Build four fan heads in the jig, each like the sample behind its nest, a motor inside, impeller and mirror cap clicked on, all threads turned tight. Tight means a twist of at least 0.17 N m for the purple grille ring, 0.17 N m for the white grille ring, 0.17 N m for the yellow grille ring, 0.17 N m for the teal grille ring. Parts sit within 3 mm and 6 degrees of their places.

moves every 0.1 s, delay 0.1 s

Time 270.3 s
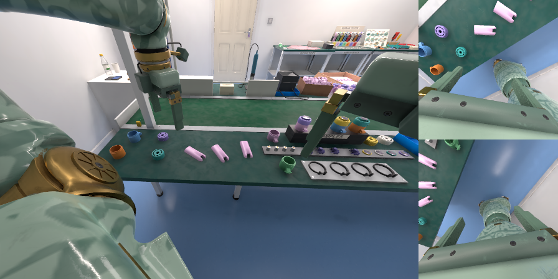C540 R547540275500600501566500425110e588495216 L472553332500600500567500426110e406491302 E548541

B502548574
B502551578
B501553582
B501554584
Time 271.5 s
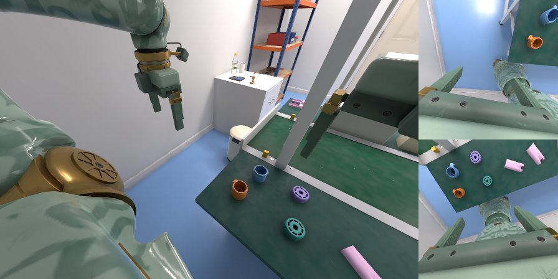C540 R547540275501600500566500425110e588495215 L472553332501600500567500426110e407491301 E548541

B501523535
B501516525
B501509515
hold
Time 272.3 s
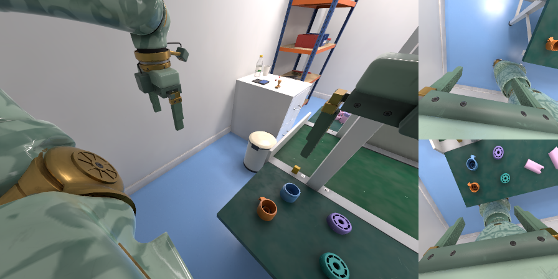C540 R547539275501600501566500425110e588495215 L472553332500600500567500426110e407491301 E548541

hold
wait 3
E494500
E472501
E439502
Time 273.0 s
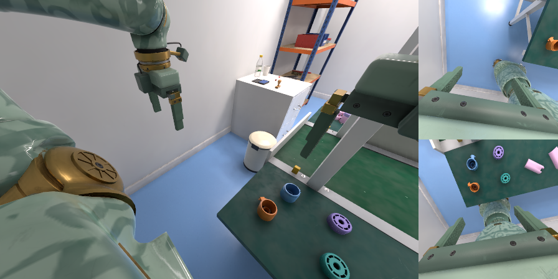C540 R547540275501600501567500426110e588496216 L471553332500600500568500426110e406491300 E548541

E405503
E379503
E368504
E374504
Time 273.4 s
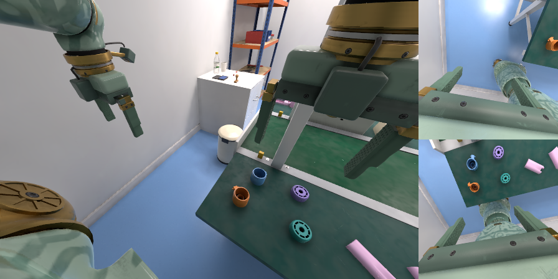C541 R521539291500600501593500463110e584495256 L428553309500600500593500464110e384491251 E522541

E396503
E432502
hold
hold
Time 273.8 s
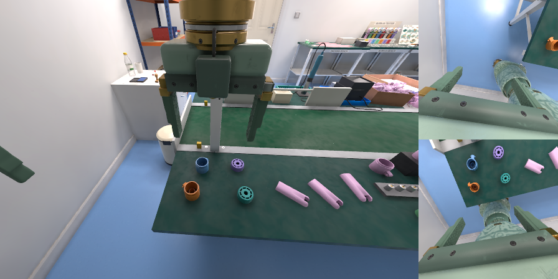C542 R499539294500600501600500497110e570495283 L405553279500600501600500497110e383490210 E502542

hold
hold
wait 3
L500500499
L498502499501502498500
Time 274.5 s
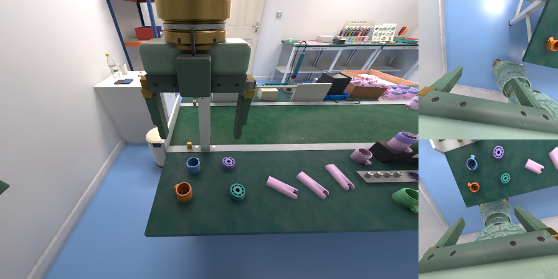C542 R497539294500600501600500500110e568495285 L404553276500600501600500500110e383490207 E500542

L496505499502505496500
L494508499502508494500
L494512500503511492500
L496516502504514490500e476538496
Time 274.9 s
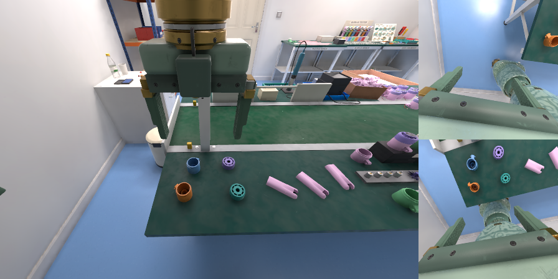C542 R497539294500600501600500500110e568495285 L402556276509600503599492490110e377499205 E500542

L499521504505519489500e474547501
L504525507506523488500e475551509
L512527512507528489500e476554516
L520527516508533490500e479554527
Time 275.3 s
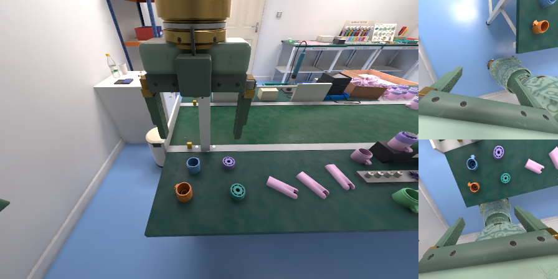C542 R497539294500600501600500500110e568495285 L403566280527596506588478457110e367519208 E500542

L527526520509537492500e484552539
L533524522510540494500e490545547
L539520524511543497500
Re500501500 L542515523511545501500e503526560
